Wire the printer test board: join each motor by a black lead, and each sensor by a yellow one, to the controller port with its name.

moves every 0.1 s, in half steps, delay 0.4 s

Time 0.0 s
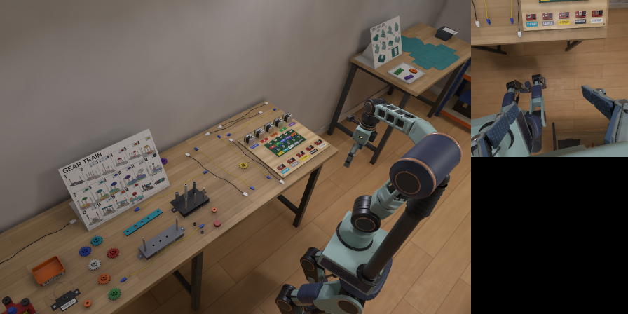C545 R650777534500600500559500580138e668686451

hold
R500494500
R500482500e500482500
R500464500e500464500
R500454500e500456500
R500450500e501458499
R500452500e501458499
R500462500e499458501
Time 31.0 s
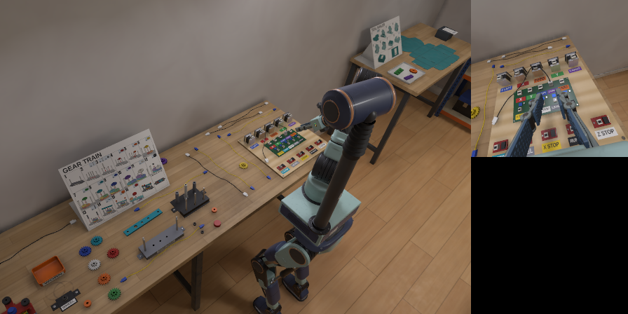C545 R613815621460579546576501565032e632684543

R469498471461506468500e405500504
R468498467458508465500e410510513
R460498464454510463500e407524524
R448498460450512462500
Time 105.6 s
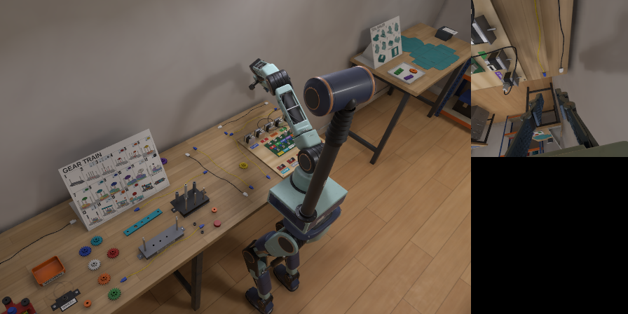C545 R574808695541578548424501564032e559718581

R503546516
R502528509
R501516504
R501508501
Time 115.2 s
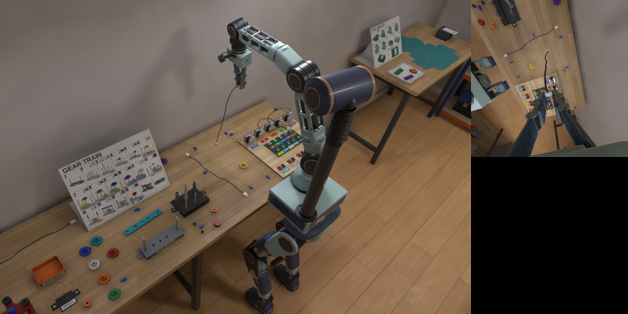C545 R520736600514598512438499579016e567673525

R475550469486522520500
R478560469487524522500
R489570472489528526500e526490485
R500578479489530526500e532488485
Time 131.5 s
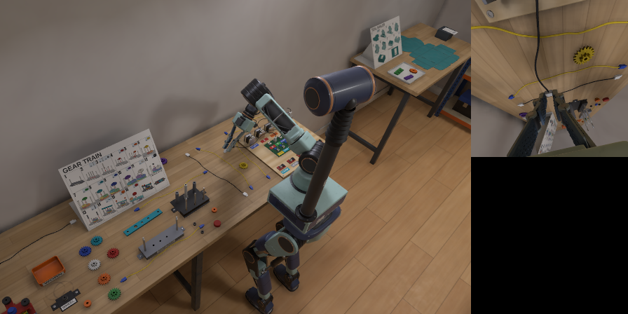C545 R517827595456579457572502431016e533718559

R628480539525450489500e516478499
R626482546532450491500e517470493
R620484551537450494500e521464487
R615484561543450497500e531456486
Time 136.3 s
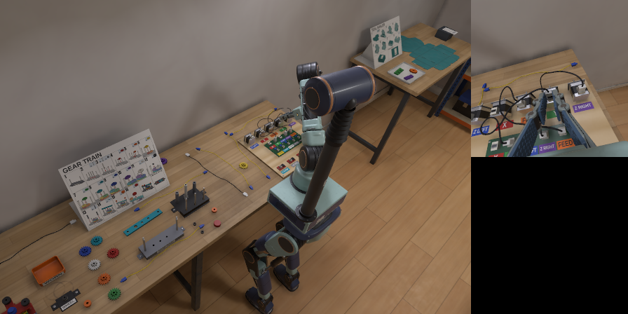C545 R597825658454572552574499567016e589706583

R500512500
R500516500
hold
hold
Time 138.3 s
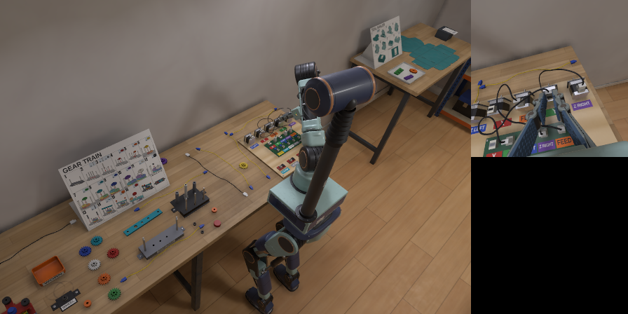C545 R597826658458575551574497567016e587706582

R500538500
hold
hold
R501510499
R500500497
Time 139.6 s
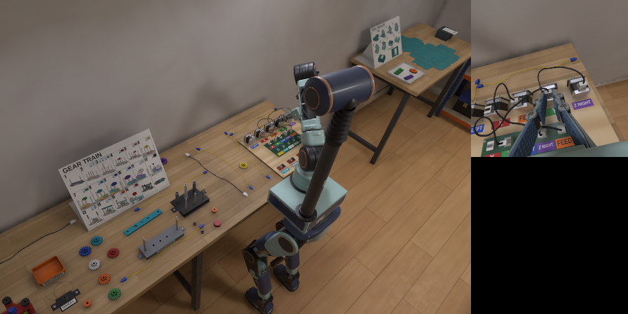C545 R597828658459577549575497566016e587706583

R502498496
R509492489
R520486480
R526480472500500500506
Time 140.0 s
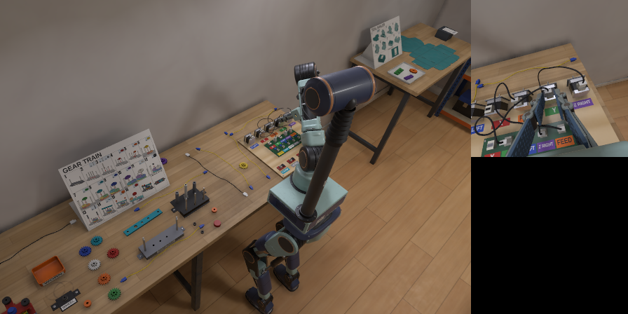C545 R597828658459576550575497566026e587707583

R527464468e505472479
R530448465
R529432463
R532426466
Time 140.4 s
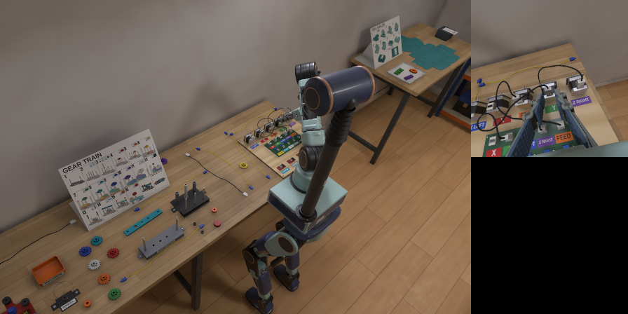C545 R599826654459576550575497566026e589704581

R524440473
R514462482499498499500
R506480492
R501494499
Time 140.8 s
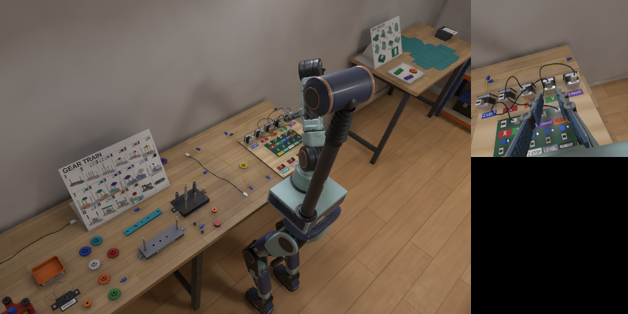C545 R605816648459576550575497566032e590696575

hold
hold
R493500493497500500500
R485498484495498497500
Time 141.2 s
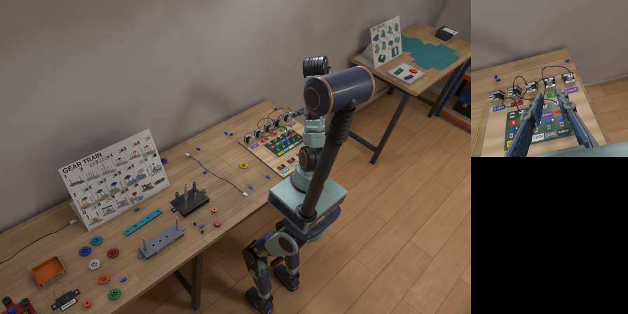C545 R608807643459576550575497566032e591690568

R472496469489498491500
R460494452484498485500
R443492433479496479500e447462435
R434492420473494476500e439462423
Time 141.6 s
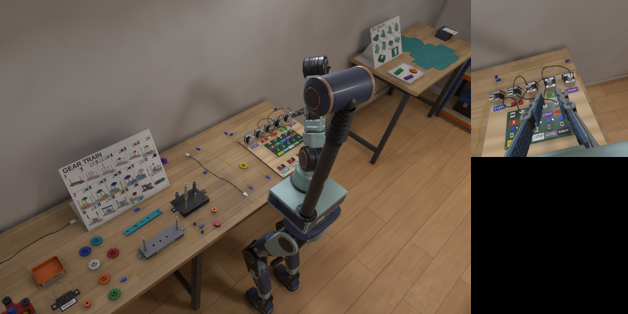C545 R608807643459577549575497566032e591689568

R430490415470494473500e440468417
R432490418470496473500e441478421
R442492429475496474500e444488437
R454494442477496477500
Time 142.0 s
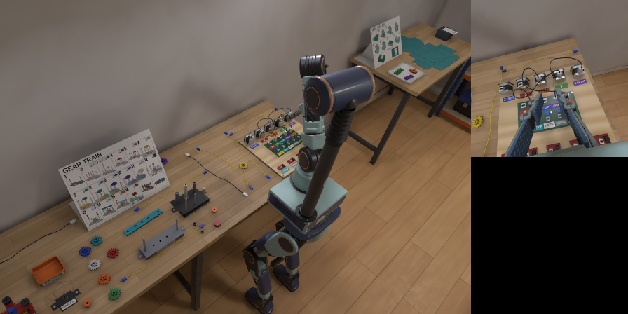C545 R600805633466585539573498568032e583683558

R468496461484498485500
R480498478489500491500
R494500490
R497500497
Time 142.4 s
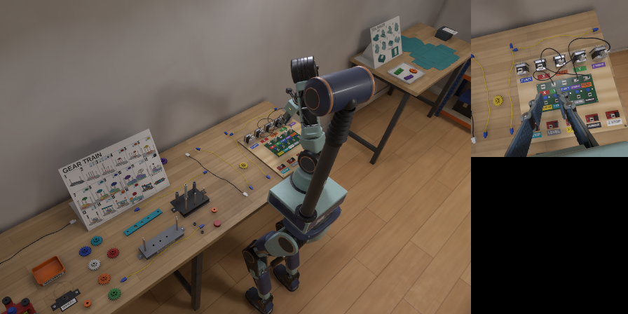C545 R585803617482596521571498571032e571677542

hold
hold
B499502500
B498507500
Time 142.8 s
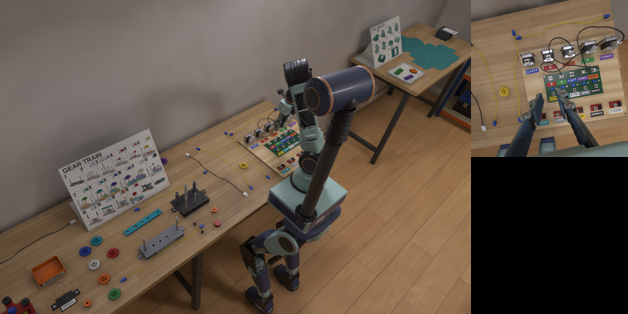C545 R580802611490599512570498571032e565678537

B496514500
B495521500
B493527500
B492531500
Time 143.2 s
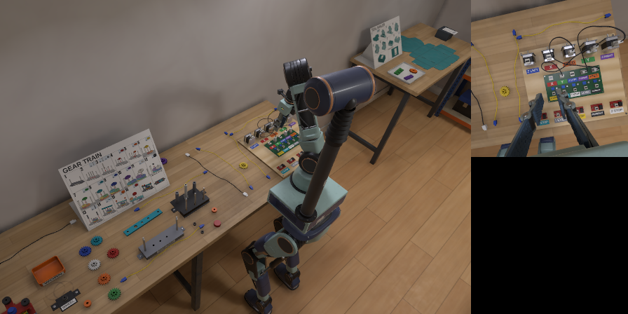C545 R580802611490599512570499571032e565678537

B491533500
B491533499
B492531499
B493527500
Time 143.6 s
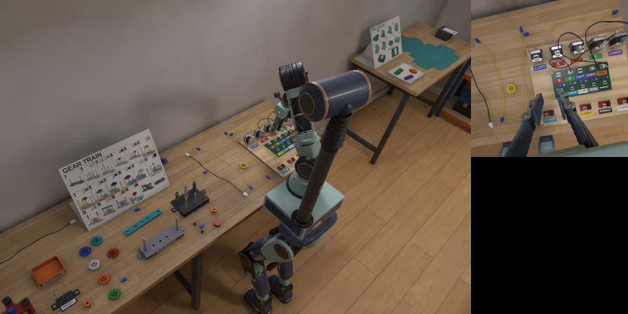C545 R574802602490599512570499571032e560678530

B494522500
B496517500
B498509500
hold
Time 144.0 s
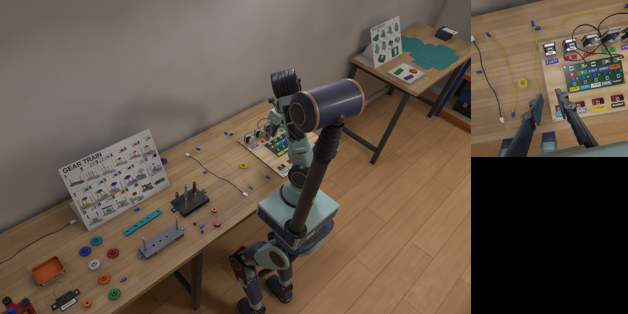C545 R566802590490599512570498571032e552678518

hold
hold
hold
hold
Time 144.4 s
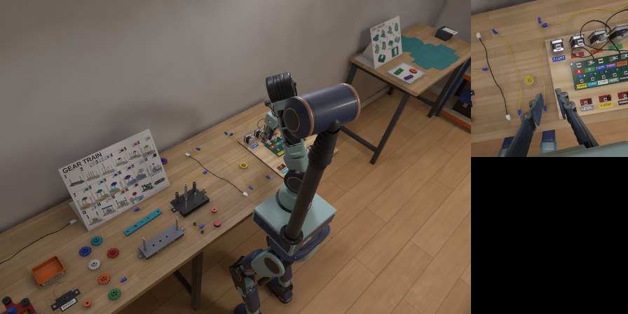C545 R562802585490599512570498571032e547678512

hold
R493504493497500497500
R484508482493498493500
R472514466487498485500
R459522451479498479500
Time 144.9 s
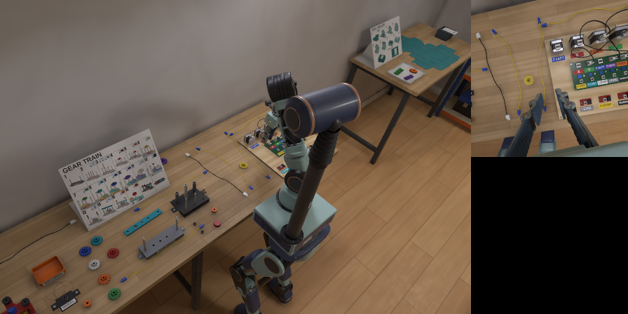C545 R563802586490599512570498571032e548678512

R444528434472496471500e406548482
R434534423468494464500
R427536415464494460500
R427536412464494460500
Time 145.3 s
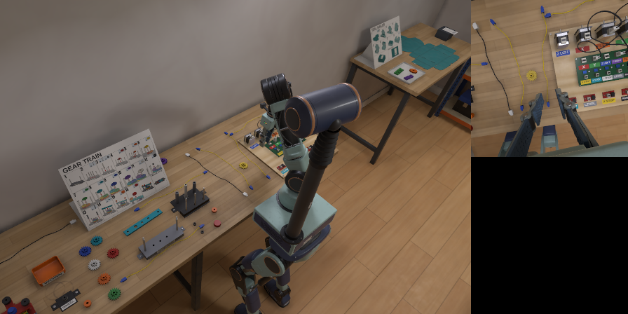C545 R557805579499600502569499572032e539681510

R428536414465494461500e412588482
R430536415467496463500e420594485
R436538423469496466500e434592495
R450542435472496471500e450582501
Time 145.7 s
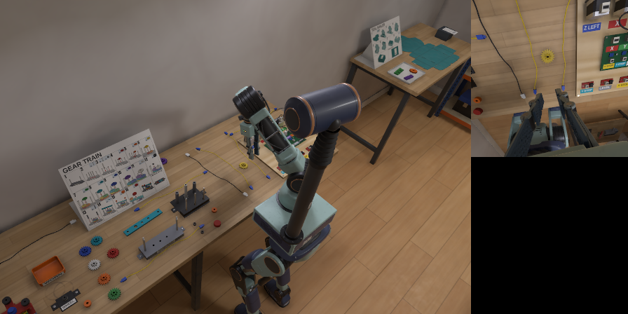C545 R543811564524595481566499575032e522692506

R467546451480498480500e466568507
R481546466488500489500e477554507
R493542480493500495500
R502536490
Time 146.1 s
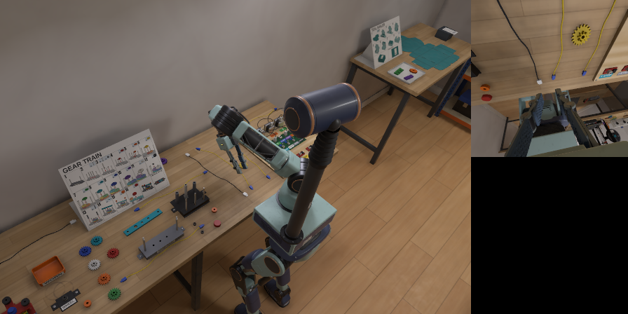C545 R528819547549578462563498578032e504711502

R506528498
R501516499
R500506500
hold
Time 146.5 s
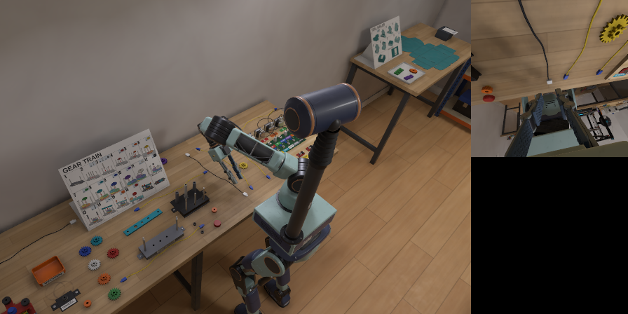C545 R525829541556570456562500579032e498724503

hold
hold
hold
R507508496500502500500
R515516490
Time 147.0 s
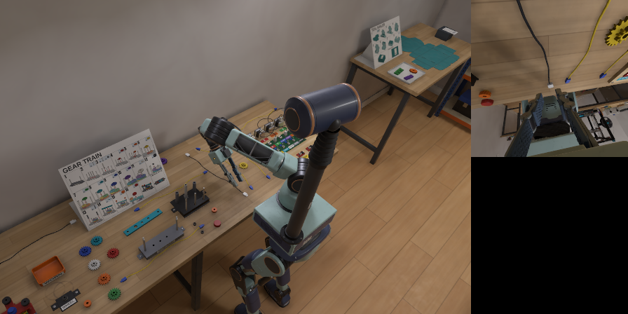C545 R525832540556570456562500578032e498726504

R527526482500502500500
R532534479501502501500
R534536481
R525532486500502500500e493518498
R518526490
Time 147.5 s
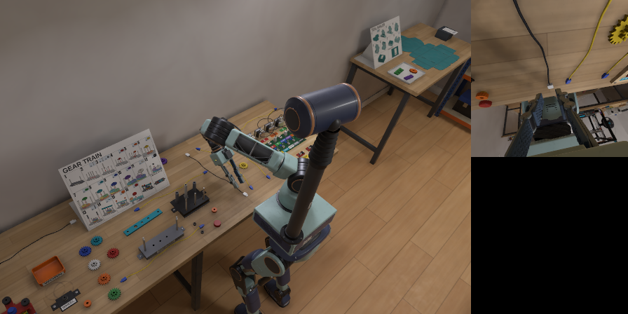C545 R528834539555571455563500578032e498726505

R513522494
R507514496
R503508500
hold
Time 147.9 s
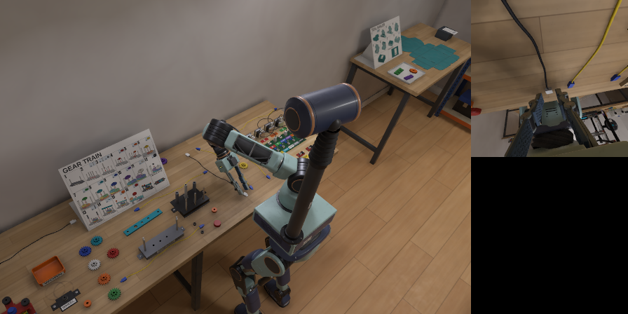C545 R534841535554571455564500577032e497729505

R501506499500500500468
hold
hold
hold
hold
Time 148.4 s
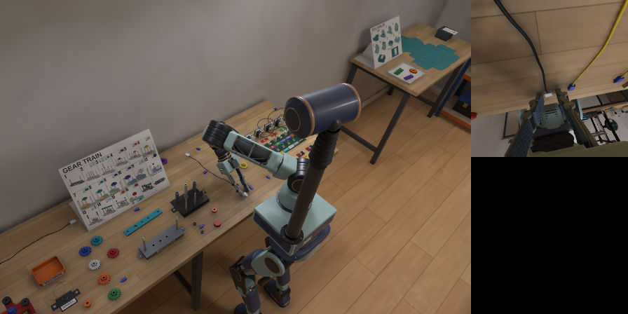C545 R535843535555571455564500577032e496731505

hold
hold
hold
R499500499
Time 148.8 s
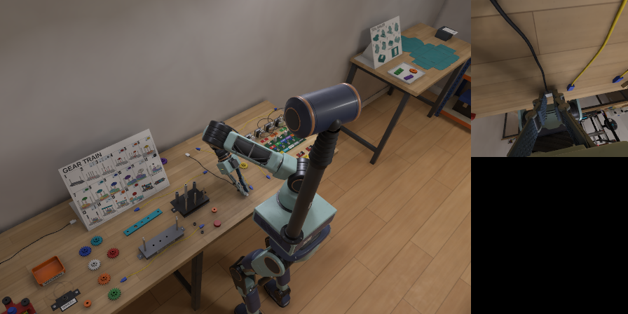C545 R536843535555570455564499577016e496731505

R499494501501500501500
R497486505
R491478508
R484472512503502503500
R476464518504502504500
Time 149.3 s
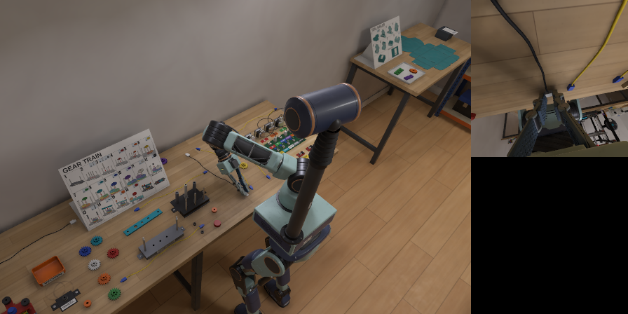C545 R535843535555571455564499577016e496731505

R470454524507500507500
R463448530508500509500e513460488
R454440536509500513500e516456488
R447432542510500515500e520454490
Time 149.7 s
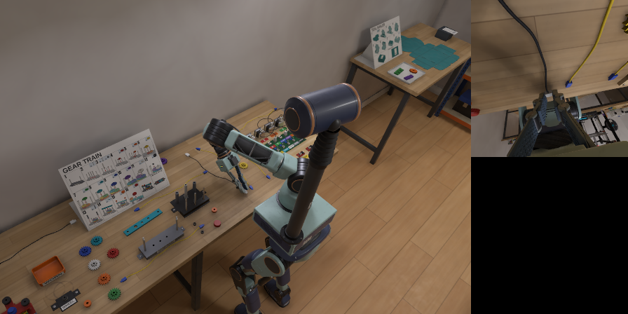C545 R534839536554572456564499577016e497727504

R441426548513502515500
R433422551516502518500
R429420555516502521500
R426418558517502522500e527460497
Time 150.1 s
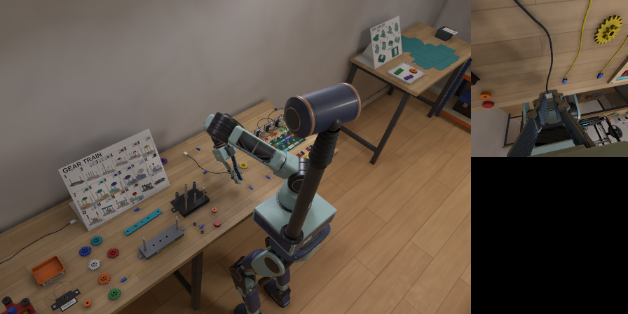C545 R526828543548578460564499576016e500718502

R424418562518502524500e523468498
R423420561518500524500
R424418559519500521500
R424416559519502521500
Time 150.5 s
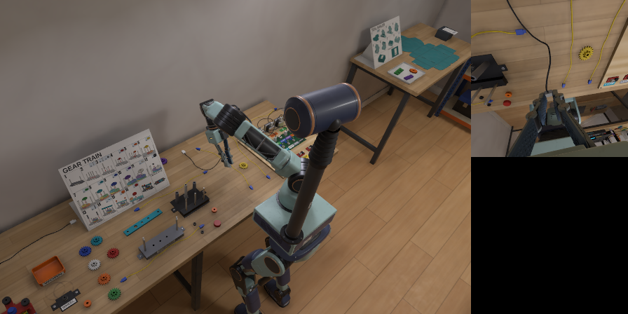C545 R510809556535589471566499575016e508705501

R427414557518502524500
R430414554517502522500e518484508
R435408550519502521500e514488509
R442406546517502519500e514488509
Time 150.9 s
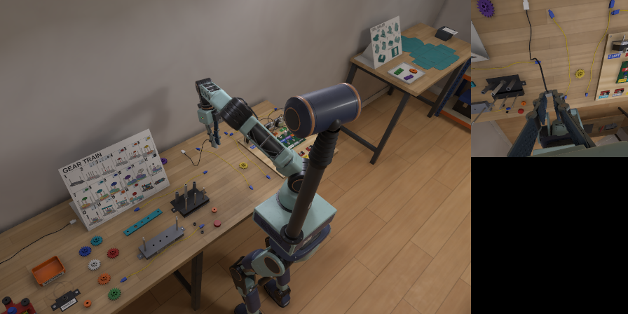C545 R495793567521596482566499575016e511701501

R453406534516502521500e520480501
R463410522516502521500
R475418508516502518500
R486424496513502515500
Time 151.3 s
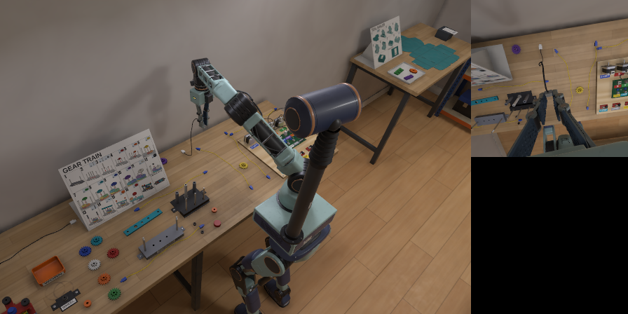C545 R479771581504600497567499574016e516697504

R494434490511502512500
R501442486509502510500
R507452483508500509500e528472462
R510464478507500507500e528474462
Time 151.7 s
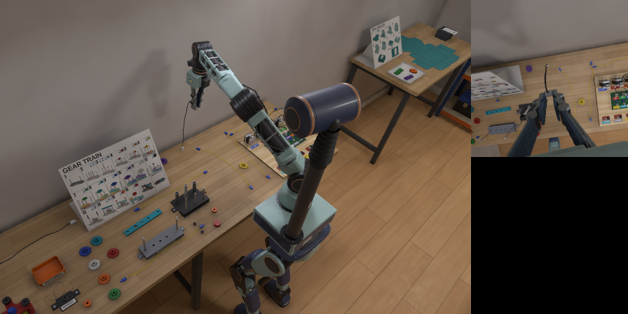C545 R472754585492599508568500573016e520692502

R513476475505500506500e531474462
R516486475505500503500e532478466
R512494481e524484476
R508498488501502501500e514490485
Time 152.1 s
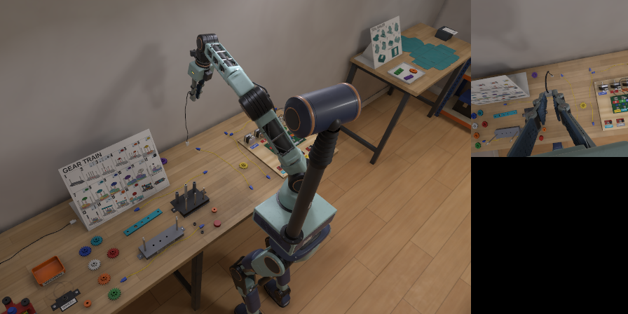C545 R472741582484597515569500572016e527685495

hold
R501500499500500500500
hold
hold
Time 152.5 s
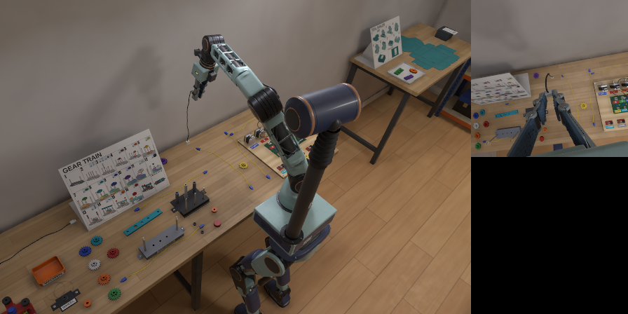C545 R475737577480596519569499572016e533680488

hold
hold
hold
hold
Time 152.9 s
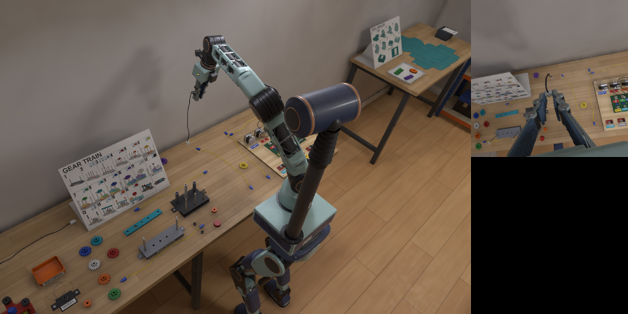C545 R475737576480596519569500572016e534680487

hold
hold
hold
hold
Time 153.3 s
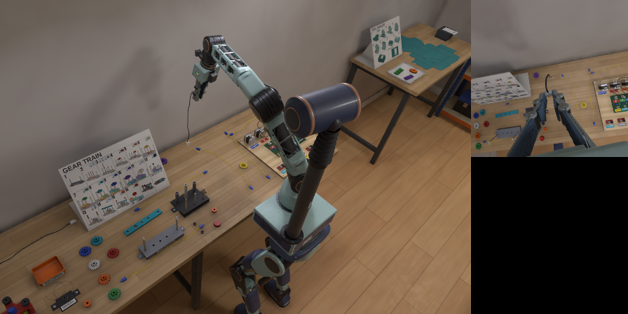C545 R475737576480596519569500572016e534680487

hold
hold
hold
hold
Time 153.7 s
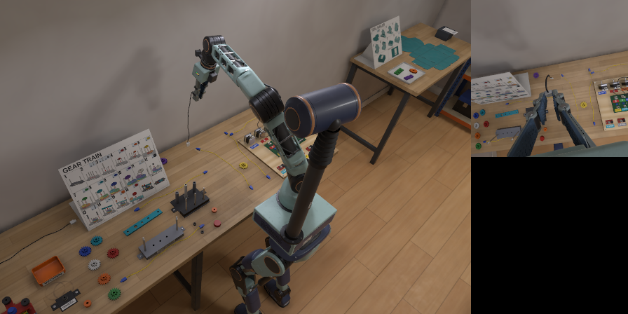C545 R475737576480596519569500572016e534680487

hold
hold
hold
R504500499499498499500
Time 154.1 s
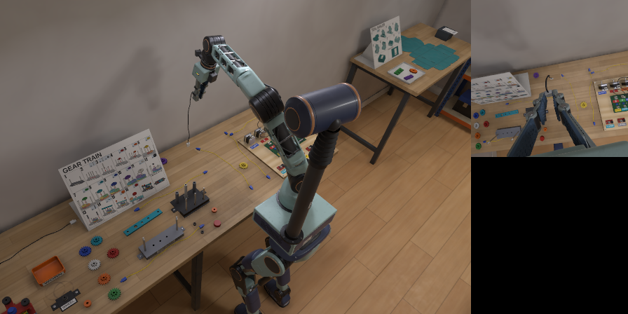C545 R475737576480596519569500572016e534680487

R510498496497494497500
R520498493495490494500
R530498489492486491500
R538498485489480488500
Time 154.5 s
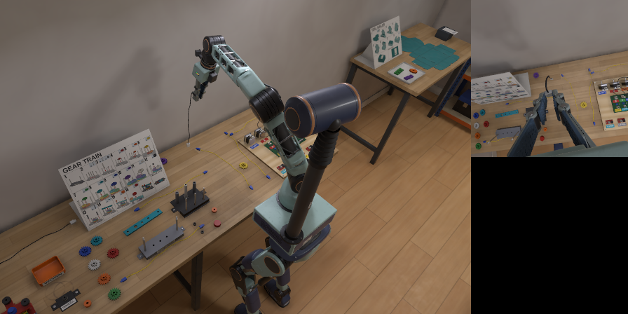C545 R475737576480596519569500572016e534680487

R542498481488474484500
R547502474488472481500
R549504467489470478500
R553510458489468478500
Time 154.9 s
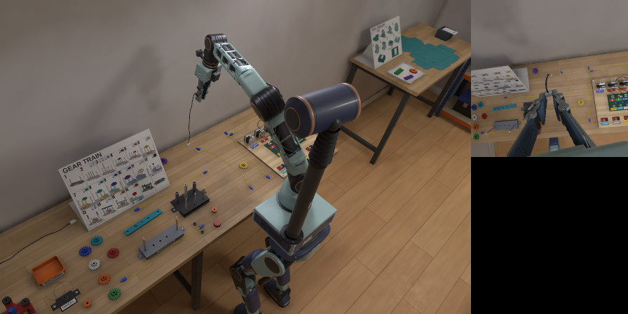C545 R479737575483597515564500577016e535679489

R555518454490470480500
R552530453493472480500e520488477
R546540459495476483500e518490476
R539552465498480489500e524490479
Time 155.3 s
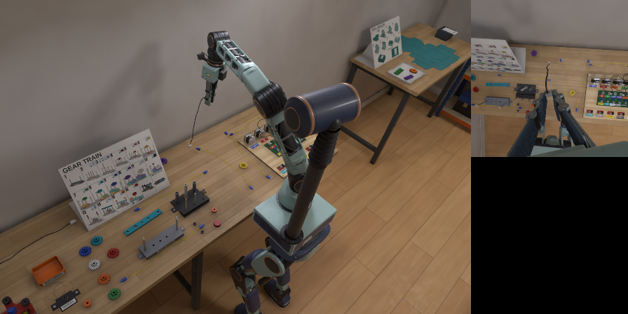C545 R490737568496600503544499590016e538677491

R534562472498486494500
R529570482500494503500
R526578493502500509500
R531584510505506514500
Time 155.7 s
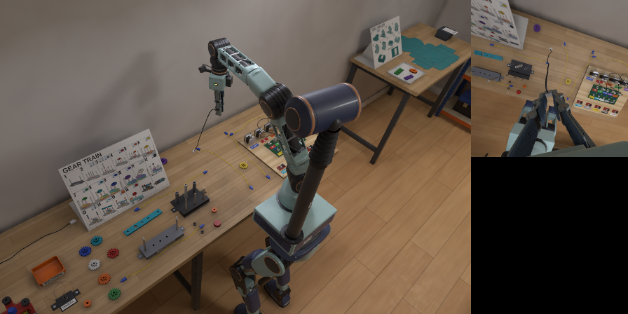C545 R501745558509600498526500597016e543674485

R532584527505510520500
R537582545506516524500e517494517
R539578559508518527500
R544574571511522530500
